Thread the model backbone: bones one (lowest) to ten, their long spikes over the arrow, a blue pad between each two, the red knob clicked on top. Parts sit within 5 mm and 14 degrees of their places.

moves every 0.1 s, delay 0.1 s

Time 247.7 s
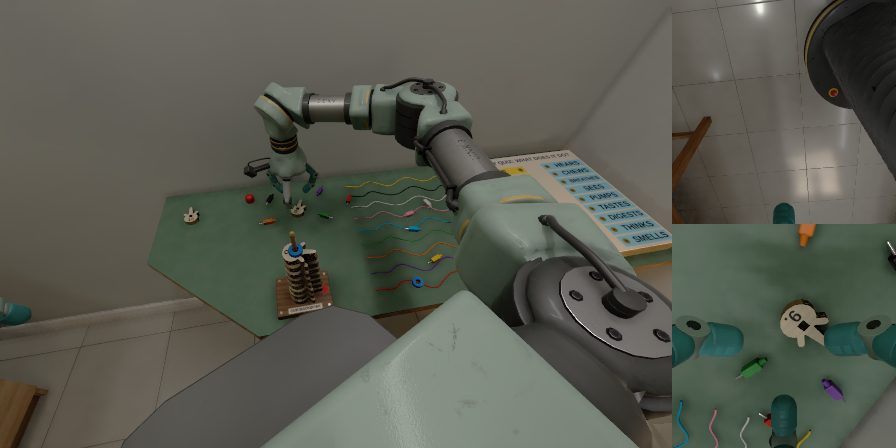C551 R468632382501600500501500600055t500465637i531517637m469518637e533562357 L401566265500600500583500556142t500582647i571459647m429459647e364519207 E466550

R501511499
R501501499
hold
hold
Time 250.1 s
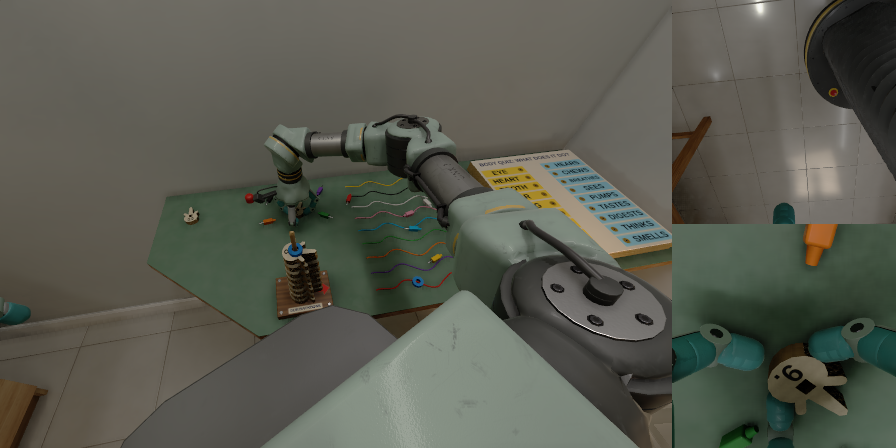C551 R468649382500600500503500600034t500478633i524511635m476511635e532572355 L401565265500600500583500556142t500582647i571459647m429459647e364518207 E466550

Ri486498494m516497493
R501495498500501500500i485498493m517497492
R501481496500504500500i484498493
R501463493500508500500i483498492m518498491
R502448486500514500500i482498492m519498491
R503441479500519500500i481498491m520498490
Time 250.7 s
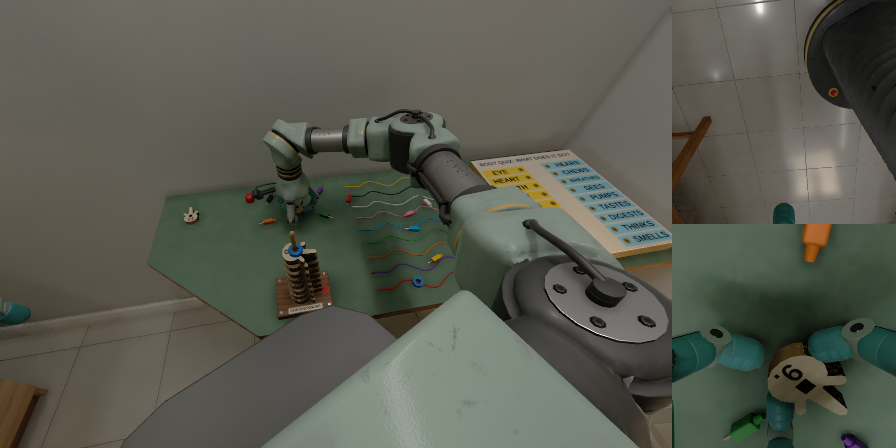C551 R469642380500600500509500600034t500478633i524511635m476511635e535567356 L401565265500600500583500556142t500582647i571459647m429459647e364518207 E466550

R504440471500522500500i481498490m520498489
R505442466499523500500i480498490m521498489
R505445462499523500500i479498489m522498488
R505447459499523500500i479499488m522498487e506479501
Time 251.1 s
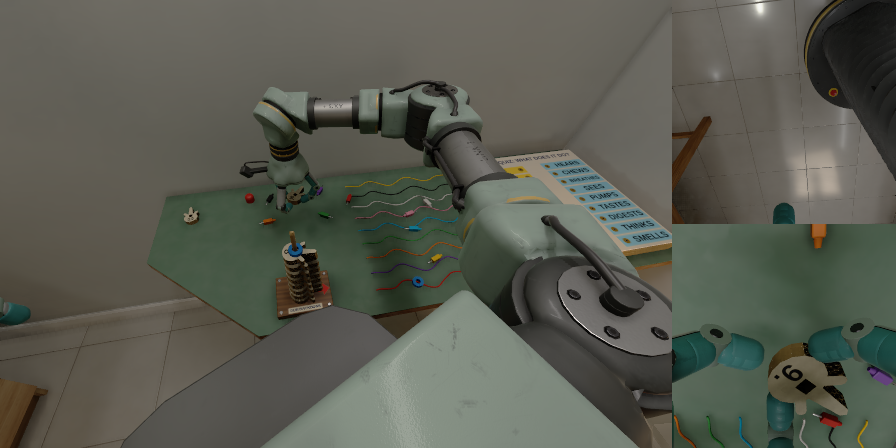C551 R470621370499600501536500593034t500478633i524511635m476511635e540556358 L401565265500600500583500556142t500582647i571459647m429459647e364518207 E466550

R505450455499523499500i478499488m523498487e504483501
R506452453499523499500i477498487m524498486
R506453452499523500500i476498487m524498486
R507456450500523500500i475498486m525498485
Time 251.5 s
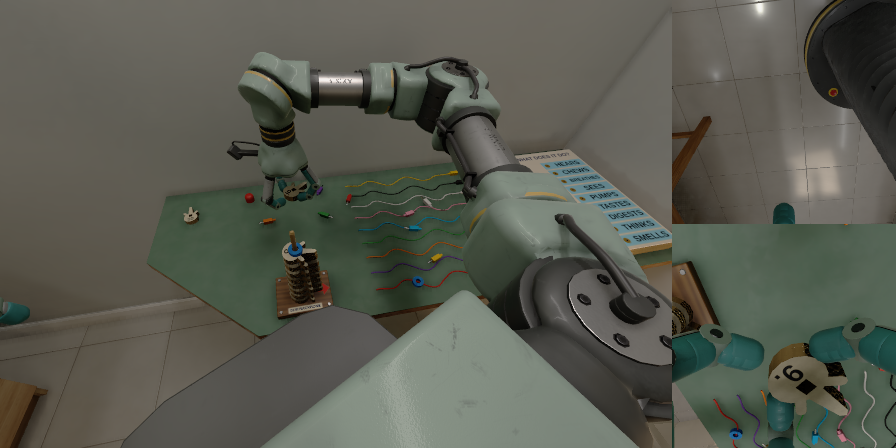C551 R472603354499600501561500579034t500478633i524511634m476511634e542550358 L401565265500600500583500556142t500582647i571459647m429459647e364518207 E466550

R507458448500523500500m525498484
R507460446499523500500i474498485m526498484
R506462445499523500500i473498484m527498483
R506465447499522500500m527498483
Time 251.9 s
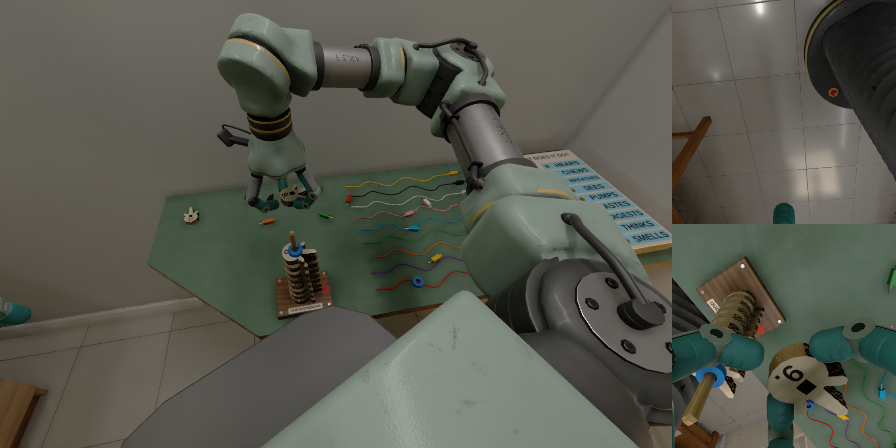C551 R474588336499600501581500558034t500478633i524511634m476511634e538544357 L401565266500600500583500556142t500582647i571459647m429459647e364519207 E466550

R506471452499519499500i472498483m528498482
R505479462499515499500i471498482m529498481e476497498
R504489478
R502495491i470497481m530498480
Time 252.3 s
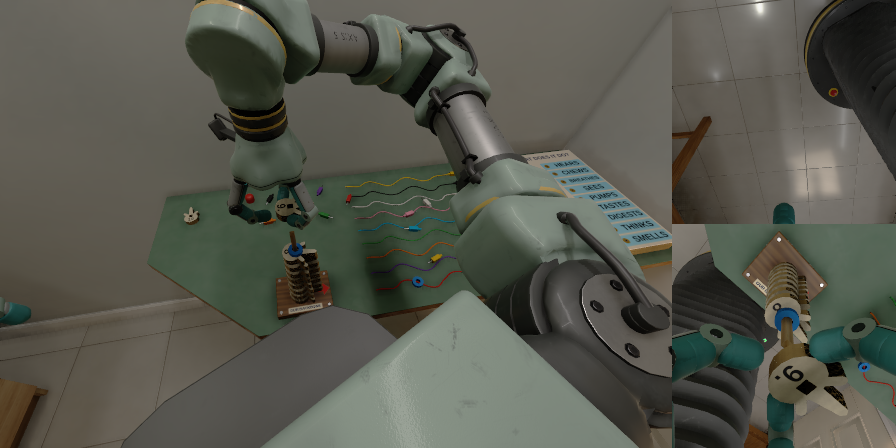C551 R476579320500600501592500539034t500478633i524512634m476511634e530541357 L401565266500600500583500556142t500582647i571459647m429459647e364519207 E466550

Ri469497480m530498479
Rm531497479
Ri468497479m532497478
Ri468497478m532497477
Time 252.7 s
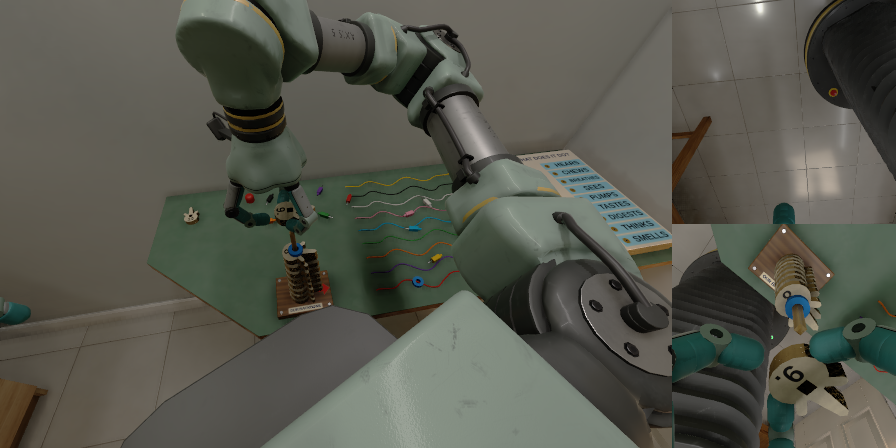C551 R476578319500600500593500538034t500478633i524512634m476511634e530541357 L401565266500600500583500556142t500582647i571459647m429459647e364518207 E466550

R500502500i467497478m533497477
R498510502501500500500i466497477m533497476
R496516503i466496476m534497476
R497516502501500500500i465496475m534497475
R499513501501500500500m535497475
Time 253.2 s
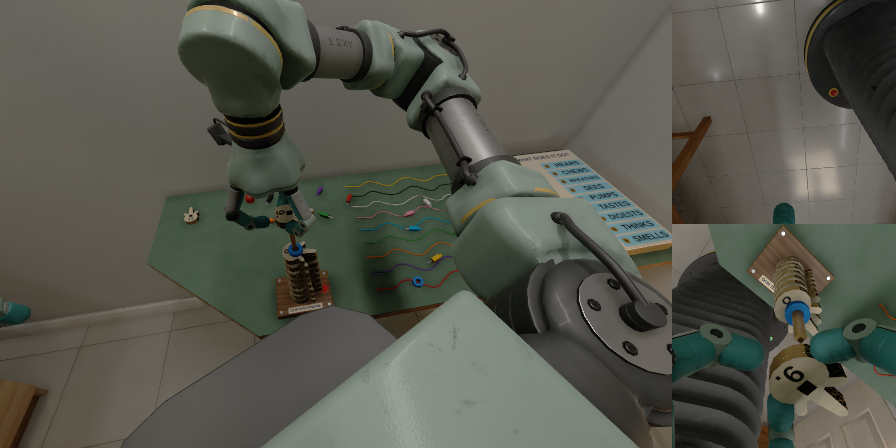C551 R475582320500600501593499538034t500478633i524512634m476511634e529544357 L401565266500600500583500556142t500582647i571459647m429459647e364518207 E466550

R501512500
R502512499
R501511499i465497475
R501509499m535498475
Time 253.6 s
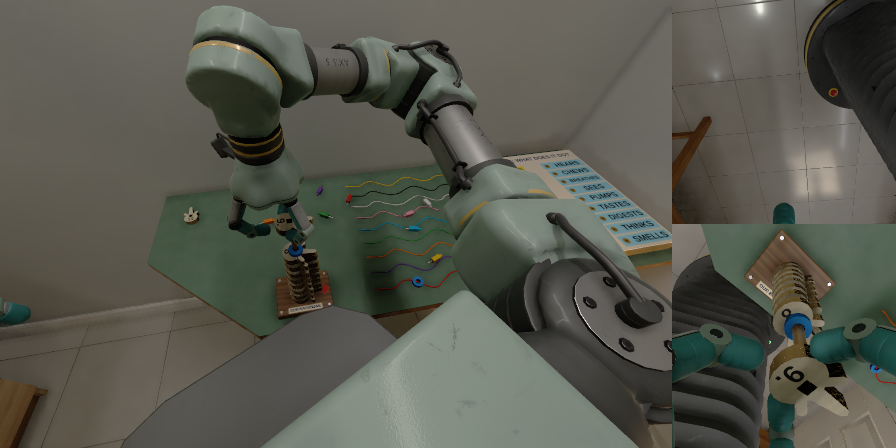C551 R474586320500600502593499538034t500478633i524512634m476512634e530546357 L401565266500600500583500556142t500582647i571459647m429459647e364518207 E466550

R501506500
R501505500m536498475
R501504500
R501505499i464497474m536497474
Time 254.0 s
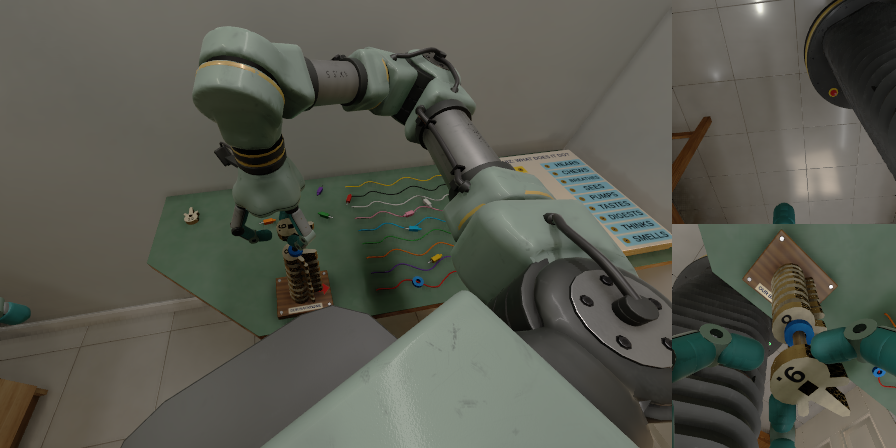C551 R474590320500600502593499538035t500478633i524512634m476513634e530549357 L401565266500600500583500556142t500582647i571459647m429459647e364518207 E466550

R501506499
R501511500
R502517500i464497474
R502521500
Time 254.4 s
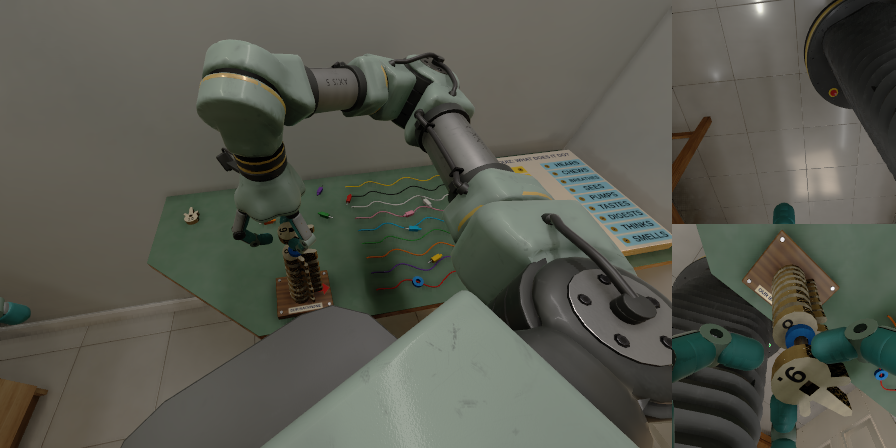C551 R474593320500600502593499538035t500478633i524513634m476514634e530551357 L401565266500600500583500556142t500582647i571459647m429459647e364518207 E466550

R502520499i464498474m536497474
R502516500t500492499i470502477m530501477
R502509500t500487503i471505483m528504483
Rt500489503i472505485m527505485
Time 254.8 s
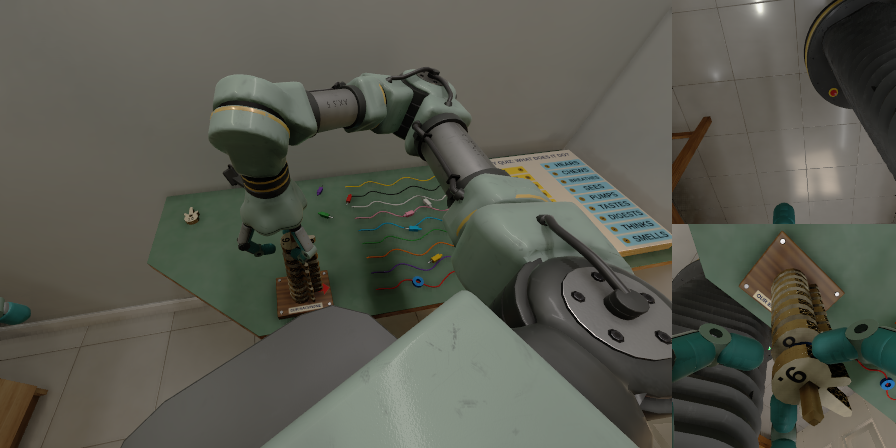C551 R474600320500600502593499538039t500474633i524514633m476514633e531556357 L401565266500600500583500556142t500582647i571459647m429459647e364518207 E466550

Ri473505487m527505487
R504500500i474504488m526504488
Ri475503488m525503488
Ri476504489m523503490
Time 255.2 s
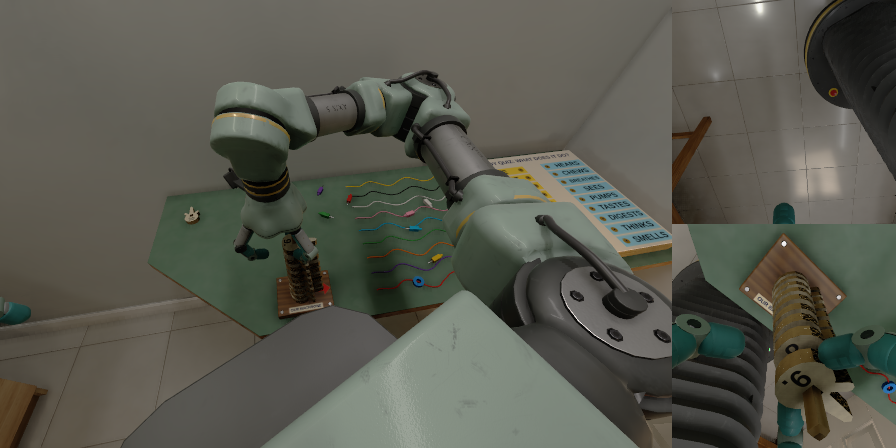C551 R474600320500600502593499538046t500465636i523518633m477519633e531556358 L401565266500600500583500556142t500582647i571459647m429459647e365518208 E466550

Ri477504490m522504491
Ri478504491m521504492
Ri479504492m520504493
Ri480504493m518502494
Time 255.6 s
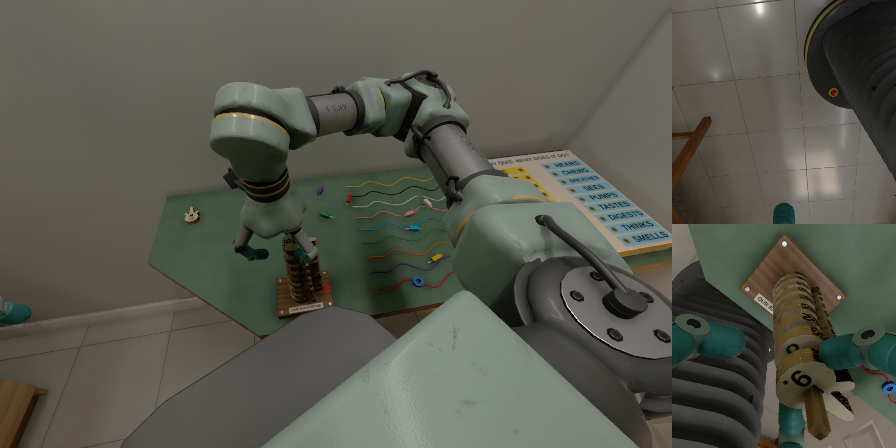C551 R474600320500600502593499538047t500465636i524518634m477520634e531556358 L401565266500600500583500556142t500582647i571459647m429459647e365518208 E466550

Ri481504493m517502494
Ri482505494m516502495
Ri483505495m515502496
Ri484505496m513502497
Ri486505496m512502497
Ri488501496m511501497
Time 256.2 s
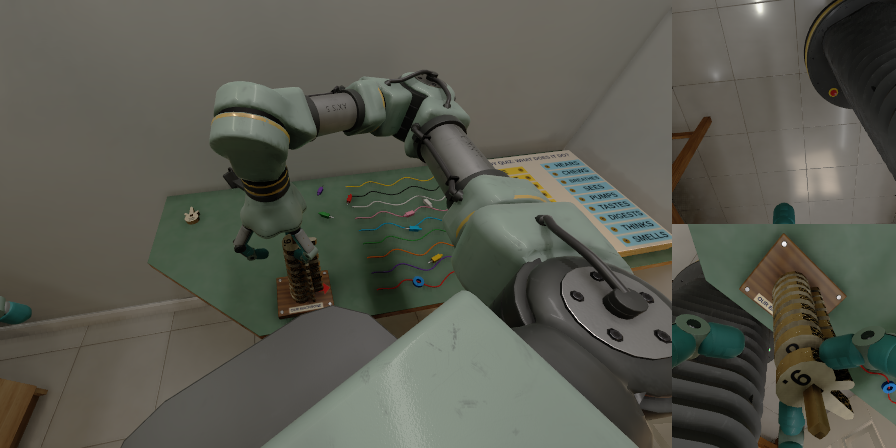C551 R475600320500600502593499538048t500465636i520523635m477520635e531556358 L401565266500600500583500556142t500582647i571459647m429459647e365518208 E466550

Ri492500497m510501498
Ri494500498m508501498
Ri495499498m507501498
Ri497499499m507503498
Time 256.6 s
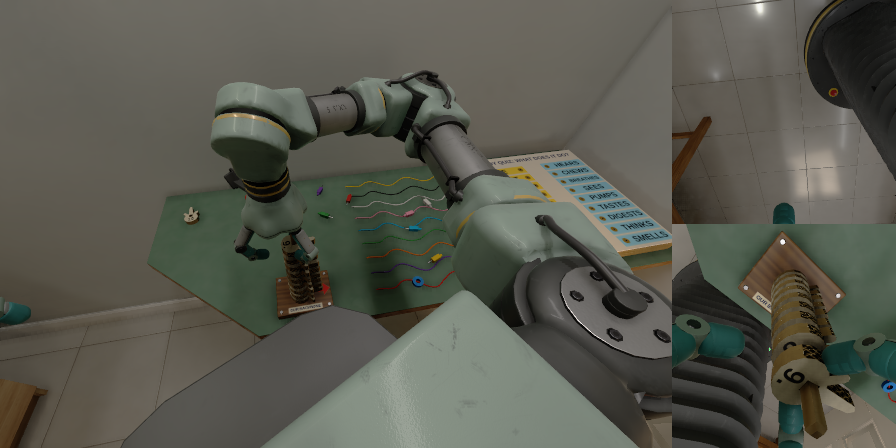C551 R474600320500600502593499538047t500465636i521523635m477519635e531556358 L401565266500600500583500556142t500582647i571459647m429459647e365518207 E466550

Ri498499499m506503499
Ri499499499m504504499
Ri500499500m503504499
Ri501499500m501503500
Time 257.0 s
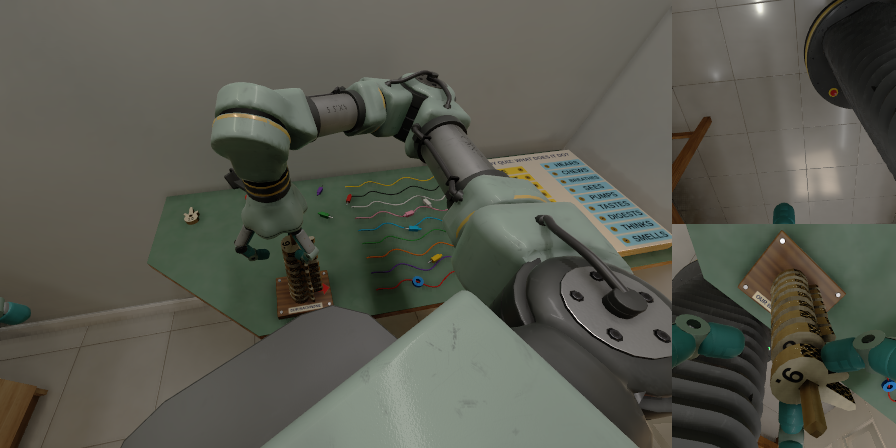C551 R474600320500600502593499537047t500465636i522521635m477520635e531556358 L401565266500600500583500556142t500582647i571459647m429459647e364518207 E466550

Ri503499501m500503500
Ri504499501m499502500
Ri505499501m498502501
Ri505498501m497502501
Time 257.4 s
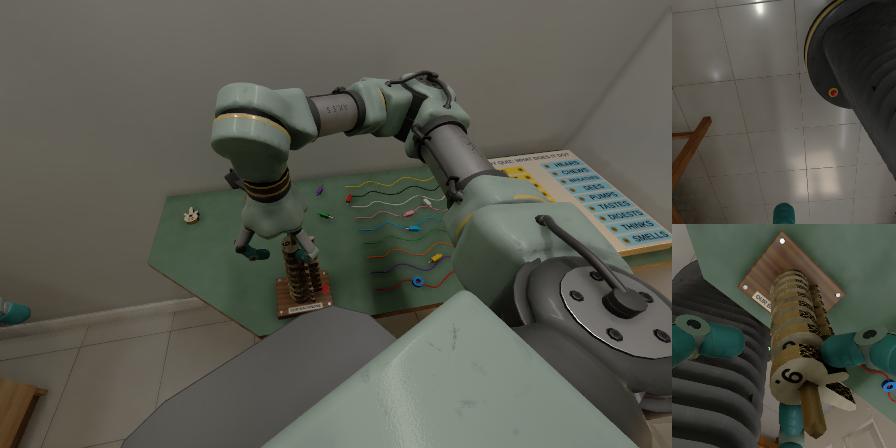C551 R474601320500600502593499537050t500465636i526519636m476520635e531556357 L401565266500600500583500556142t500582647i571459647m429459647e364518207 E466550

Ri504498501m497501501
R498494498t500498503i505500503m494502504
R490483495m494502504
R481470491m494499503
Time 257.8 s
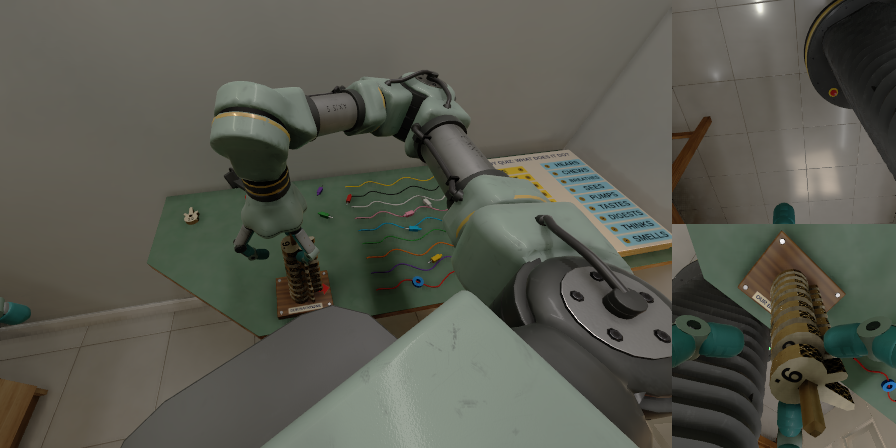C551 R473599319500600502593499537057t500464638i531518638m470522639e529555357 L401565266500600500583500556142t500582647i571459647m429459647e364518207 E466550

R475456489499500501500m497497501e469475495
R475450488498500501500m499497500
R479451489
R485461492t500499500
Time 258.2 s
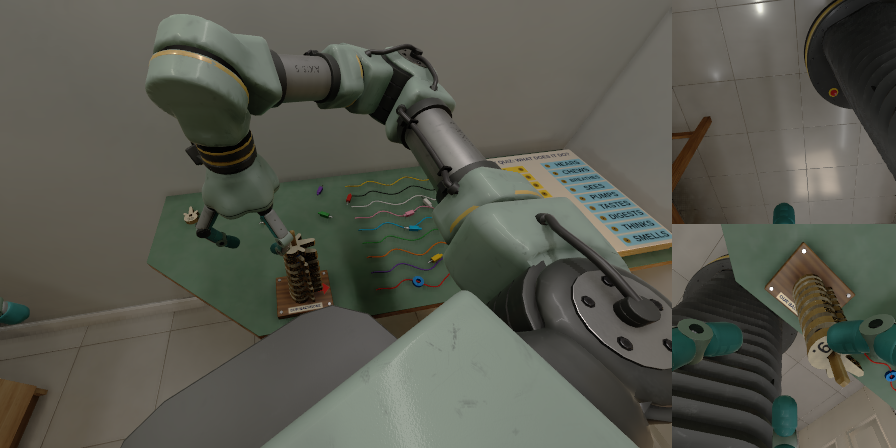C551 R464582316499600500593500537058t500464639i532519639m467519640e519544355 L401565266500600500583500556142t500582647i571459647m429459647e365518207 E466550

R493477495
hold
hold
hold
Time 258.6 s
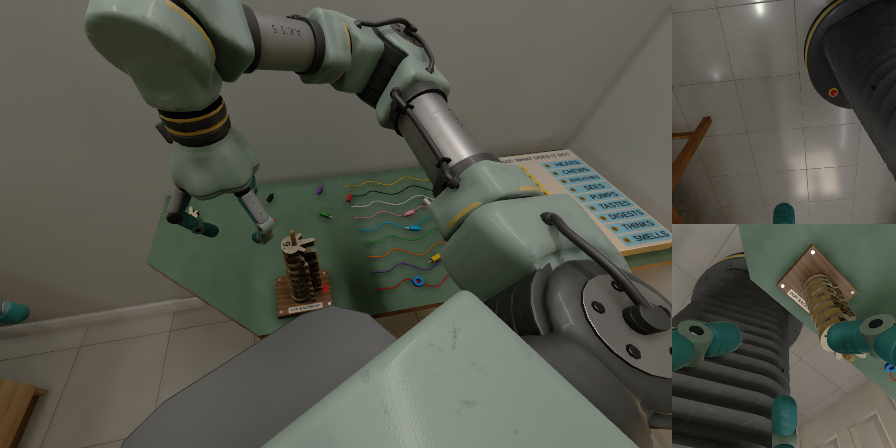C551 R462577315499600500593501538059t500463639i532519639m467519640e516539354 L401565266500600500583500556142t500582647i571459647m429459647e364518207 E466550

R501499500
hold
B502504501
B505512502
B509522504
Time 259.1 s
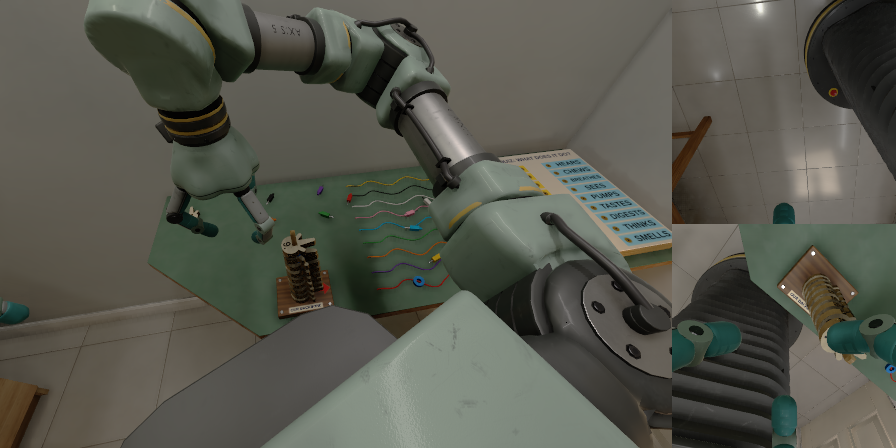C551 R462576315499600500593501538059t500463639i532519639m467519640e514539354 L401564265500600500583500556142t500582647i571459647m429459647e363518207 E466550

B514532506
B518541508
B521549509
B524555511
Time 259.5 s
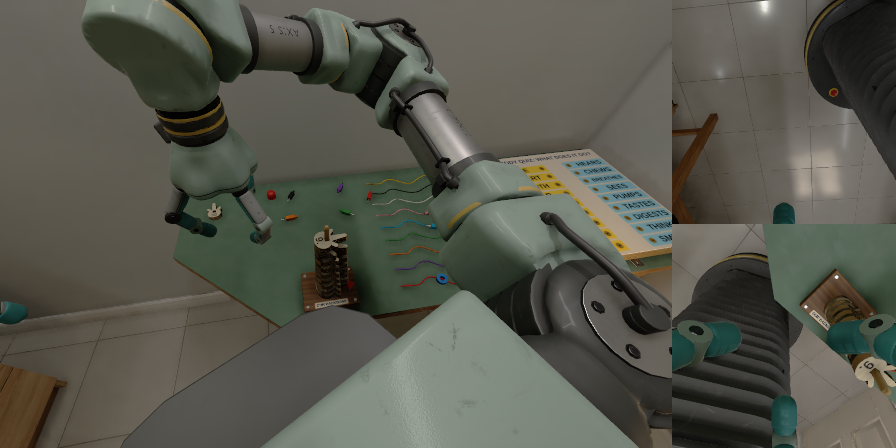C551 R461577315499600500593501538059t500463639i532519639m467519640e515539353 L401565266500600500583500556142t500582647i571459647m429459647e364518207 E466550

B526559512
B526562512
B527564512
B527563512
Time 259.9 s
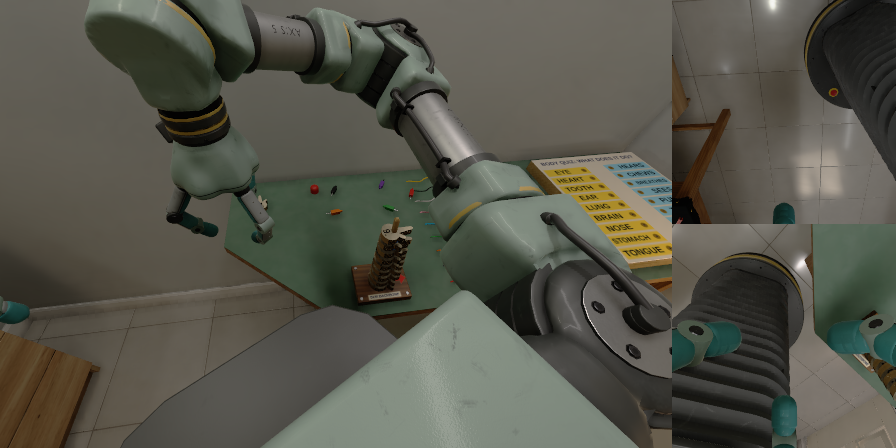C551 R462577315499600500593501537059t500463639i532519639m467519640e516539354 L401565266500600500583500556142t500582647i571459647m429459647e364518207 E466550

B526561512
B524557512
B523552510
B520545509
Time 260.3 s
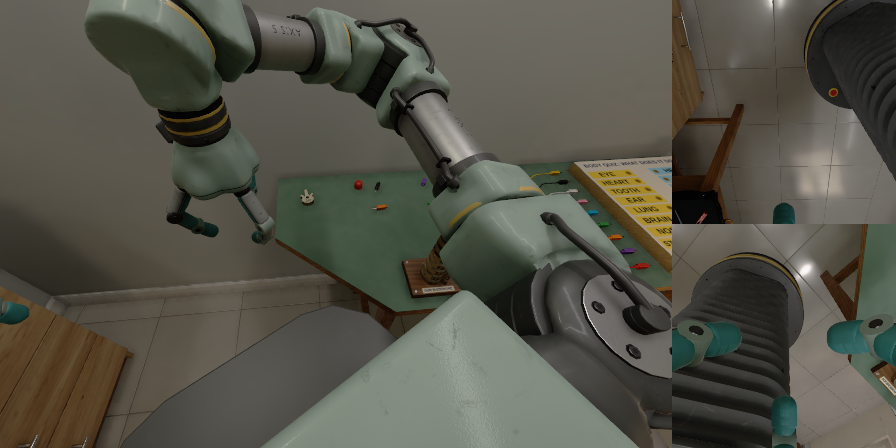C551 R463577315500600500593500538059t500463639i532519639m467519640e517539354 L402565266500600500583500556142t500582647i571459647m429459647e366518208 E466550

B516536507
B511527506
B507517503
B503507501
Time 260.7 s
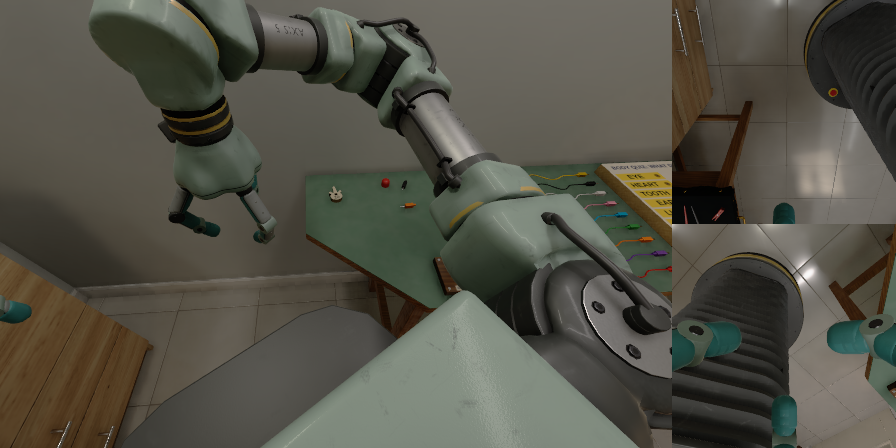C551 R463577315500600500593500538059t500463639i532519639m467519640e518539354 L402565266500600500583500556142t500582647i571459647m429459647e366518208 E466550

hold
hold
hold
hold
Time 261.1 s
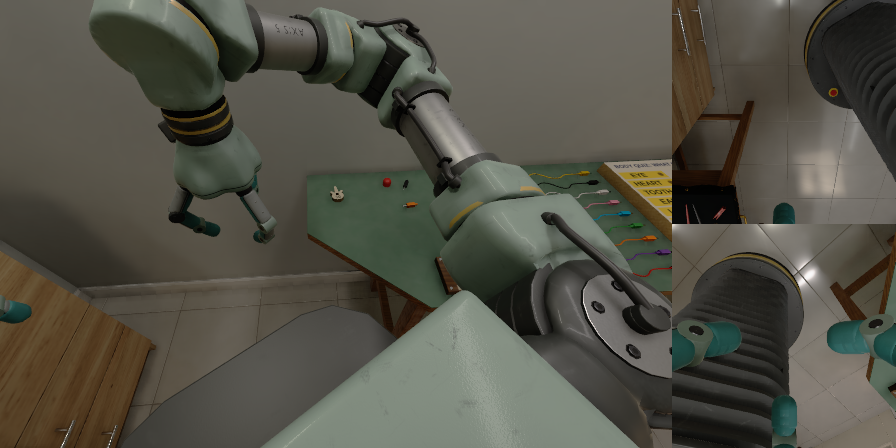C551 R462577315499600500593501537059t500463639i532519639m467519640e516539354 L402565266500600500583500556142t500582647i571459647m429459647e364518208 E466550

hold
hold
hold
hold
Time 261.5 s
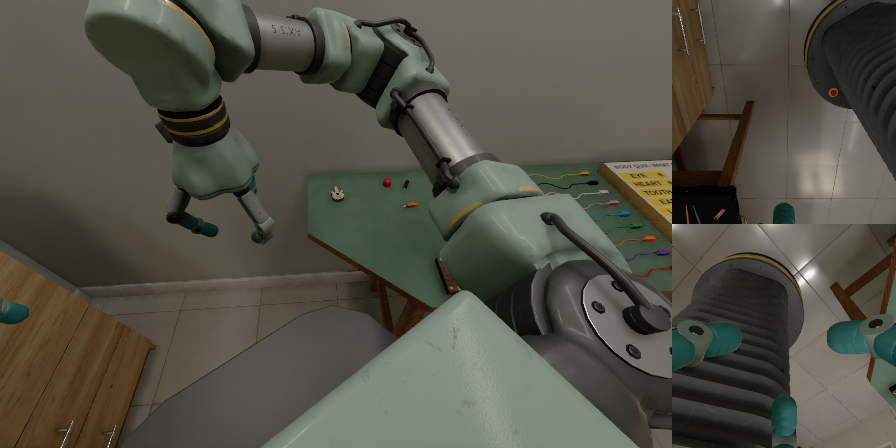C551 R462577315499600500593500537059t500463639i532519639m467519640e516539354 L401565266500600500583500556142t500582647i571459647m429459647e365518207 E466550

E498499
E481495
E453489
E424482
